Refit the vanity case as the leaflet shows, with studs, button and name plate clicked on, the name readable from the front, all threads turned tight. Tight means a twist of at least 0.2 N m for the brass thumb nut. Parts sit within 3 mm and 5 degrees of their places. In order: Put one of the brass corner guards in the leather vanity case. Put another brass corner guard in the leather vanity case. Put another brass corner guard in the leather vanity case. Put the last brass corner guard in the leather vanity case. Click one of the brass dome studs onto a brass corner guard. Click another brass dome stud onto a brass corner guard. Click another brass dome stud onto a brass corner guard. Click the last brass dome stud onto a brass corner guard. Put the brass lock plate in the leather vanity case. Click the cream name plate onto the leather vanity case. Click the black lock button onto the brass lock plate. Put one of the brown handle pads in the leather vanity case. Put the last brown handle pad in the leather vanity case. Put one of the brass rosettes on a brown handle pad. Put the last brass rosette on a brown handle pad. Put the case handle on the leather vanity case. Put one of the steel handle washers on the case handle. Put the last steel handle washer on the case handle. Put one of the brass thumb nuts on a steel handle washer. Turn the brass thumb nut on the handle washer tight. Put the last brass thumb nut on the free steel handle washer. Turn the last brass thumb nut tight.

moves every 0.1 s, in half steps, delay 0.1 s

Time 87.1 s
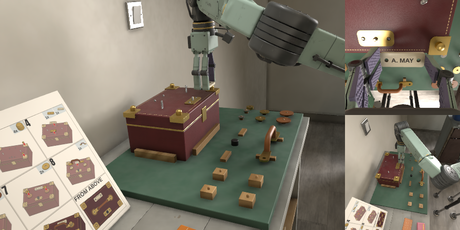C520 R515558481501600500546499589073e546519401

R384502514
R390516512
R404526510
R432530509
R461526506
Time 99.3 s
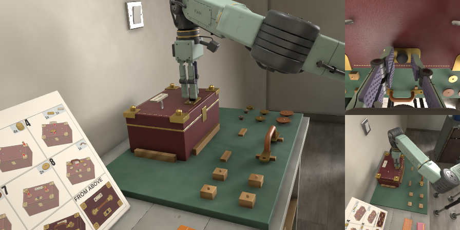C520 R510561472500600500545500589029e548521393

R572490517
R592504522
R600520525e509490492
R602532526e507492495
R597540524
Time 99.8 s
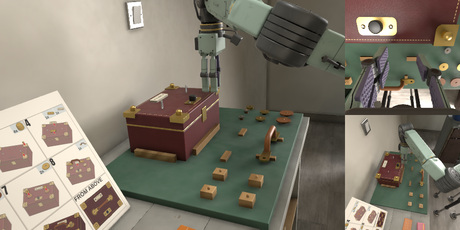C520 R531562477499600500545500589056e551518391

R594544523
R594546523e486520513
R597546524e476534521
R595546525e478526529
R595548525
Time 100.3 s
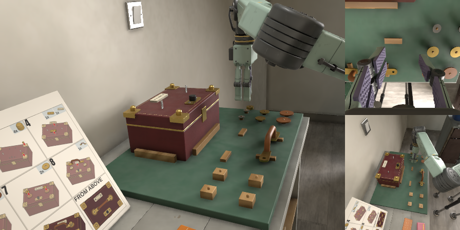C520 R555573483499600500545500589056e547522395

R597548524
R592544522e482514549
R583540521e475532554
R571536518e479528552
R546528511
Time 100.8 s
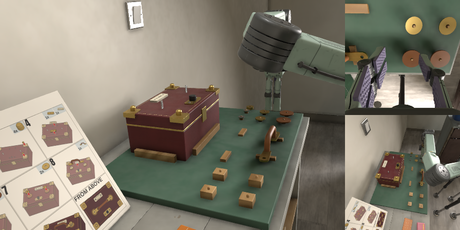C520 R579584489500600500545500589056e542525408

R524522505
R508516503
hold
R500502500
hold
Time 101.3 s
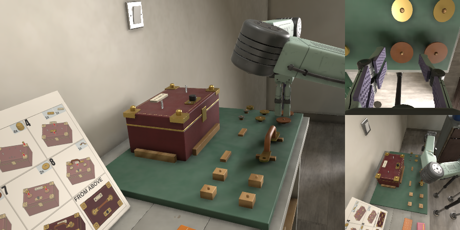C520 R584589490500600500545500589056e542526410

hold
hold
R500514500
R499528498
R499534498
R498530501
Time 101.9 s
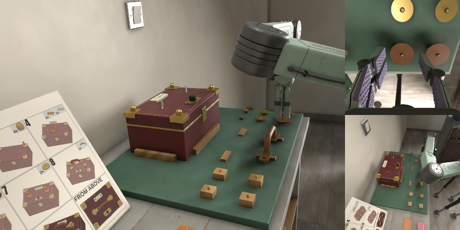C520 R583592490500600500545500589056e541528410

R500518500
R500508500
hold
hold
R500500500500500500460
R500500500500500500460
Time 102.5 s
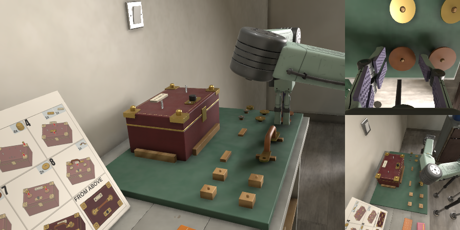C520 R583596490500600500545500589056e541529411

R500500500500500500460
R500500500500500500460
R500500500500500500460
R500500500500500500490
R500500500500500500490
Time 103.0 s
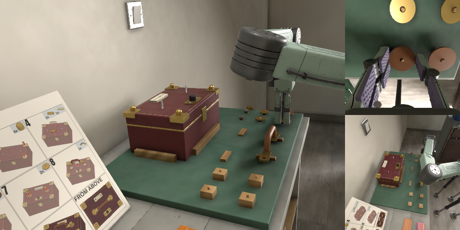C520 R583596490500600500545500589043e541529411

R500500500500500500490
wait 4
R500488500
R497474499
R481460495
R460452489500498500500
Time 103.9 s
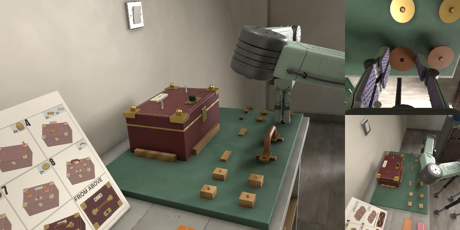C520 R583592490500600500545500589043e541528409

R435450480
R419450473500496500500
R405450471498496501500
R405450471498496501500
R408452472498496501500
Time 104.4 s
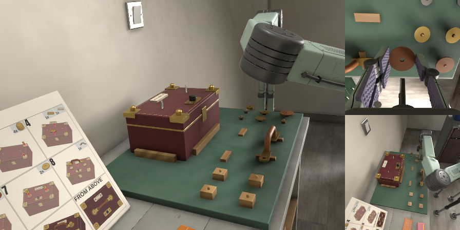C520 R564579484501600500543500590043e545528395

R405450471501494502500
R406450473
R406450473499496503500
R403450471498496501500
R405456471498494501500
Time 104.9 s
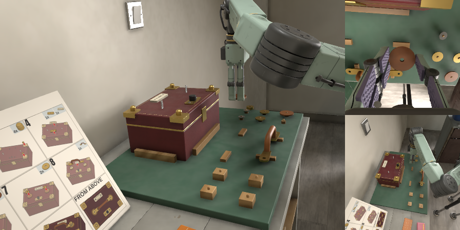C520 R540566477501600500540500592043e548527389

R400462469499494503500
R400472469499496503500
R395480468501496502500
R395488468501494502500
R394494469499494503500
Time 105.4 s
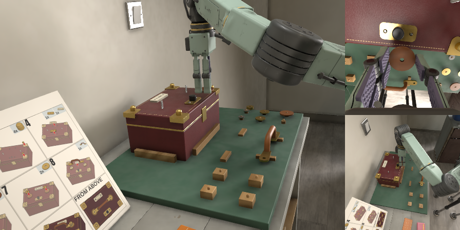C520 R514558468501600501535499593043e547526390

R398496469499496503500
R404498473499496503500
R416500475499496503500
R444508485
R468512492499498503500
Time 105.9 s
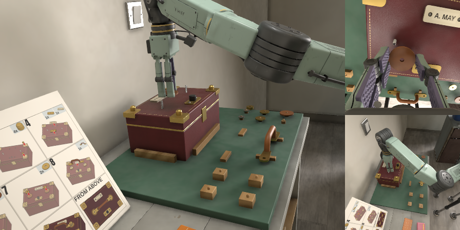C520 R490557461501600500532499595043e545526397

R487512499
R494506502
R499504503
hold
hold
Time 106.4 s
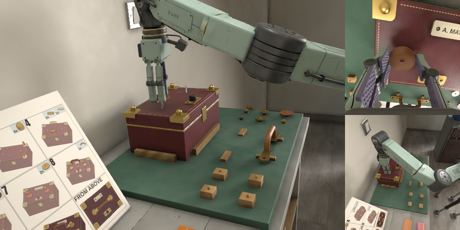C520 R487559460500600500531500595043e544527397

hold
R500502500
R500506500
R500512500
R500516500
R500522500
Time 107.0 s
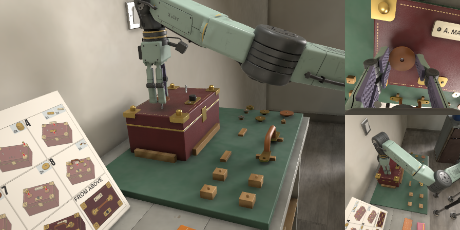C520 R487561460500600500531500595043e544528397

R500524500
R500524500
R500520500
R500514500
hold
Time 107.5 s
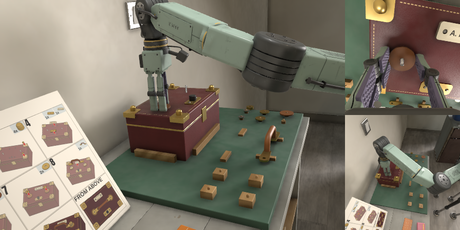C520 R487567460500600500531500595043e544531395

hold
R500500500500500500510
hold
hold
hold
hold
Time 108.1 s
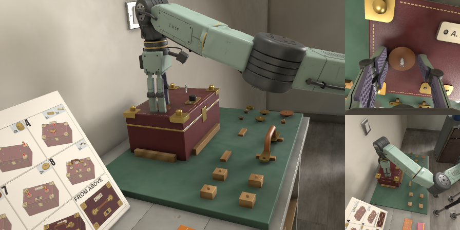C520 R487567460500600500531500595053e544531395

hold
R500488500
R504474500
R520460507
R540458518500500500506
R567468530
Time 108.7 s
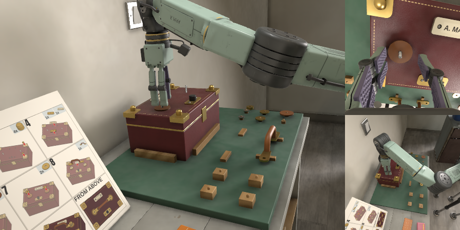C520 R491560462500600500531500595055e545528395

R588482539
R600496542e511488485
R602504546
R601508544
R604512545
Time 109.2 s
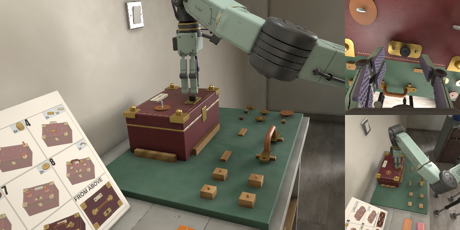C520 R515558473499600500531501595059e547525393

R600518542
R601528544
R597534544
R597538544
R593540541
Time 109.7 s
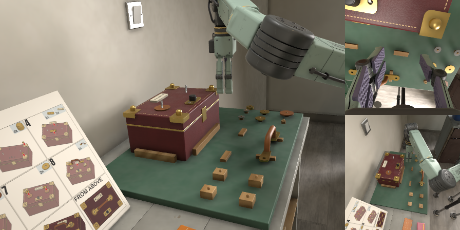C520 R541565484499600499531501595059e546524396

R596542542
R599542543
R598540541e492490547
R596540542
R593538541
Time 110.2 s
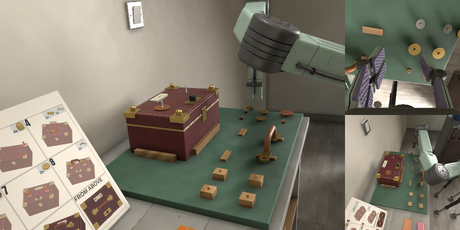C520 R565576494499600499531501595059e543523407

R594540543
R593538541e490510578
R588536539e485532582
R572532532e489530572
R548528521
